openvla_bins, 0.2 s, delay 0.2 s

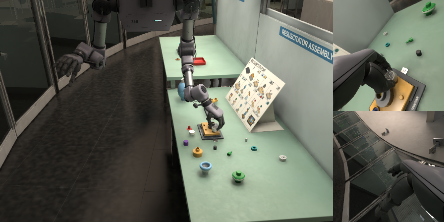R -419 -136 1268, -26 91 -33, 14 -30 -94, 96, tips 15 -12 123, 26 105 124, 5 106 125, -16 106 122, -40 102 103. L 274 92 1688, 3 89 45, -89 -18 41, 24, tips 14 -26 124, 22 -65 125, 5 -64 125, -12 -42 56, -28 -40 51. Base. Camera 916, -2 -89 -45

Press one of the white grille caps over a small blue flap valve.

128 128 128 128 128 128 255 128 128 128 128 128 128 128 128 128 128 128 128 128 128 128 129 129 129 131 125 133 24 128 128 128 128 128 128 128 128 128 128 128 128 128 128 128 128 128 128
